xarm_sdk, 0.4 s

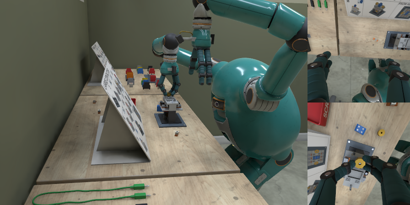R 403 0 123, 0 -1 -100, -94 -34 0, 15, tips 0 -16 145, 12 16 146, -12 17 146. L 375 315 275, 0 0 -100, 0 -100 0, 126, tips 0 75 145, 12 -74 147, -12 -74 147. Base. Camera 639 1083 443, -15 -94 -32, -99 14 3
right.set_servo_cartesian([403.2, -0.1, 122.8, -180.0, -0.5, -70.2])
right.set_gripper_position(102)
right.move_thumb(0.0, -15.6, 144.8)
right.move_index(11.5, 16.5, 146.2)
right.move_middle(-11.5, 16.7, 146.1)
left.set_servo_cartesian([374.8, 314.8, 274.7, -179.8, 0.0, 0.1])
left.set_gripper_position(850)
left.move_thumb(0.0, 75.1, 145.4)
left.move_index(11.5, -74.1, 146.5)
left.move_middle(-11.5, -74.1, 146.5)
base.move(0.0, 0.0, 0.0)

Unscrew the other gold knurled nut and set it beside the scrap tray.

right.set_servo_cartesian([401.4, 3.8, 123.8, -180.3, -0.1, -17.6])
right.set_gripper_position(4)
right.move_thumb(0.0, 6.6, 133.9)
right.move_index(11.5, -0.1, 139.7)
right.move_middle(-11.5, -0.2, 139.0)
left.set_servo_cartesian([374.4, 315.4, 274.9, -179.9, 0.0, 0.1])
